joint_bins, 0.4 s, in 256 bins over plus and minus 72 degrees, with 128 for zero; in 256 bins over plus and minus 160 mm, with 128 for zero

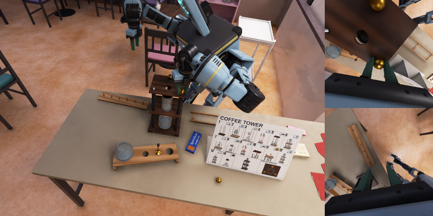R joints 146 42 -91 103 -63 103 -61, 446 -199 389, -1 -1 -100, -82 -58 1, 42. L joints 137 54 -80 116 113 -108 -43, 408 248 359, 0 1 -100, -94 34 0, 28. Torso joints 411. Base. Camera 881 766 993, -38 -55 -74, -85 52 5

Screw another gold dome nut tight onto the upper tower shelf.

128 128 128 128 128 128 128 97 132 128 122 128 129 130 75 88 128 128 128 128
